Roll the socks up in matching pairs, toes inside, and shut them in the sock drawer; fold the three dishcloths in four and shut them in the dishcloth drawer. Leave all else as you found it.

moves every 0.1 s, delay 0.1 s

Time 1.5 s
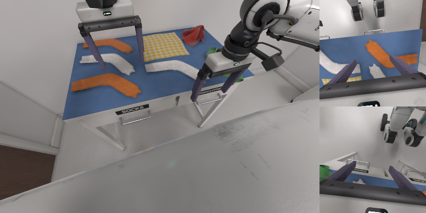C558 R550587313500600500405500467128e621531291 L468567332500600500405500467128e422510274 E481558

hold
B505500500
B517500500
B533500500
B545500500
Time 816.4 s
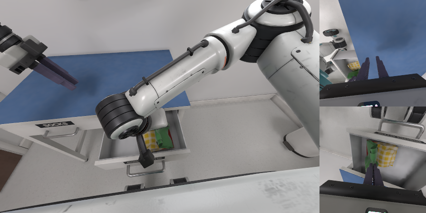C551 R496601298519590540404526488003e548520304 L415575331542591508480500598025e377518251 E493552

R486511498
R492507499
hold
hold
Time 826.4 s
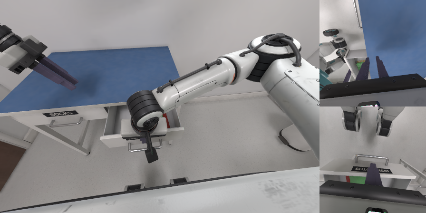C551 R485613288488598513401489487000e562534307 L415575331542591508480500598025e377518251 E493552

R498499521511501502500e498492500
R498499520510501502500
R497499521510502502500
R497500520509502501500
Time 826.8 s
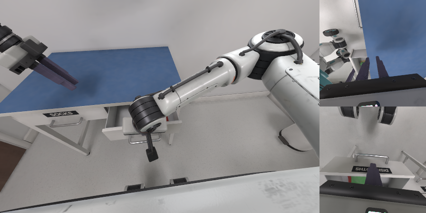C551 R484613298484594529402488487000e562532307 L415575331542591508480500598025e377518251 E493552

R498500519508501501500
R498500518507501501500
R498499519506501501500
R498499520506500501500
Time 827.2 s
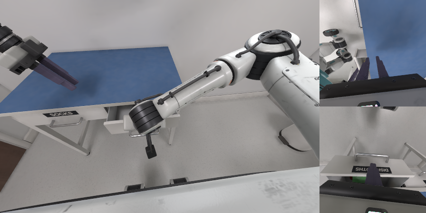C551 R483613306483590541402488488000e561532307 L415576331542591508480500598025e377518251 E493552

R498500520507501501500
R498500520507501501500e498498500
R498500519506501501500
R498500519505501501500
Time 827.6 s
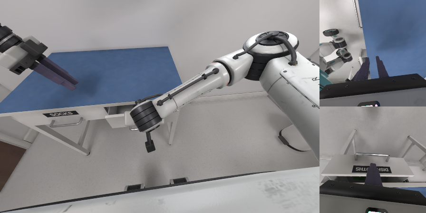C551 R482613314483586549402487487000e560532307 L415576331542591508480500598025e377518251 E493552

R498500518505501501500
R498500516505500501500
R498500514505500501500
R499499512504501501500
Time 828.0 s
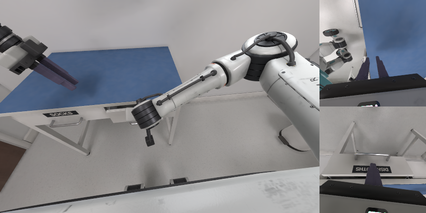C551 R481613322481581556402486487000e561533307 L415575331542591508480500598025e377518251 E493552

R499499509
R499500505501500500500
R500500502
hold
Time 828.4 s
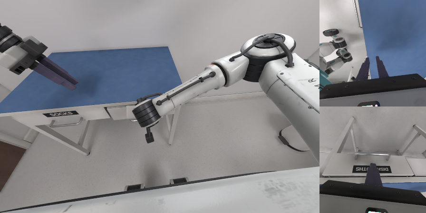C551 R480613326481578559402486487000e560534307 L415575331542591508480500598025e377518251 E493552

hold
R500500502
R499500504
R499500506e500498500
R499500506e500496500
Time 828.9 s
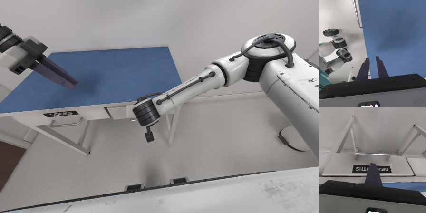C551 R480613327481578559402486487000e561534307 L415575331542591508480500598025e377518251 E493552

R499500506
R499500506
R499500505
R500500504
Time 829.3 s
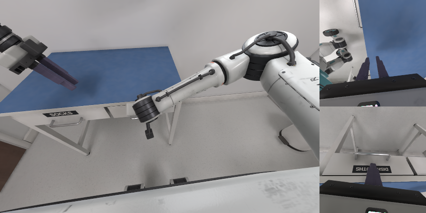C551 R480613330481578559402486487000e561533307 L415575331542591508480500598025e377518251 E493552

hold
hold
R500500501
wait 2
R500500502
hold
R500500503
hold
R500500504
hold
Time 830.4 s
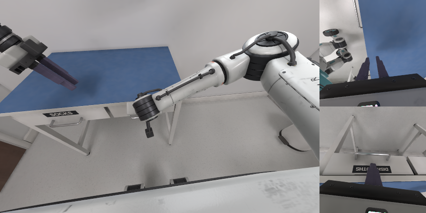C551 R480613330481579559402486487000e561533307 L415575331542591508480500598025e377518251 E493552

hold
R501496497500500500500 L499498499500500500515
R502492489498500500500 L499495497500500500530
R503491481496499499500 L499492496
R505489480495499499526 L499492496500500500540
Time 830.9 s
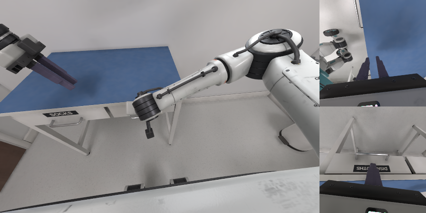C551 R480610327481580557402486487000e562532307 L415574330542591508480500598036e376518250 E493552

R508487480493499499500e510488499 L498493496500500500523
R512486481491499499540e515485498 L498493496500500500519
R518484483489499499538 L498492496
R523482484488498498540 L497492495500500500514
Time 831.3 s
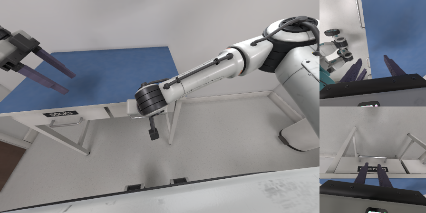C551 R485604319481586547402486487045e566527306 L414570328542591509480500598084e376517248 E493552

R527481485487498498526 L497492495
R529481485486499498530 L497493496500500500515
R528482487487499498500 L497494496
R526484488488498498529 L497495496499500500514
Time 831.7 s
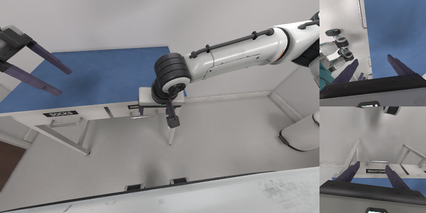C551 R497595312483594529402486487102e581522303 L413567326542591509479500598113e375516246 E493552

R521487490490498498500 L498495497
R516490493492499499500 L499496498
R509495497
hold
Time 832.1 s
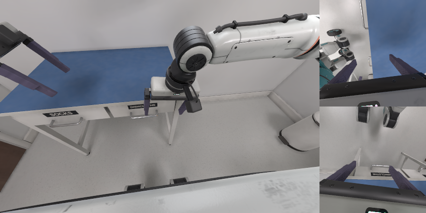C551 R506590308483597516402485487127e591520299 L412565325542591508479501598127e375516245 E493552

hold
hold
L500500500
hold
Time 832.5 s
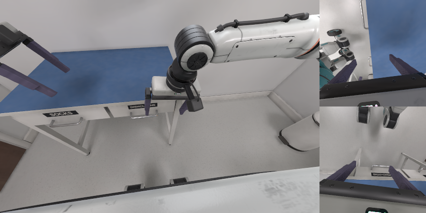C551 R506590308484597516402486487127e592520299 L412565325542591508479501598127e375516245 E493552

hold
hold
hold
hold
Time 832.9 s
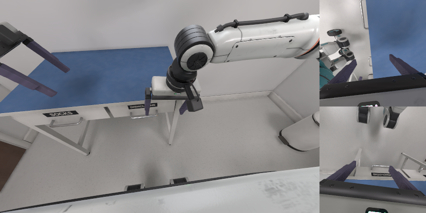C551 R506590308484597516402486487127e592520299 L412565325542591508479501598127e375516245 E493552

hold
hold
hold
hold
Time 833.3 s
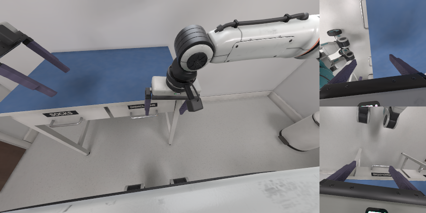C551 R506590308484597516402486487127e592520299 L412565325542591508479501598127e375516245 E493552

done
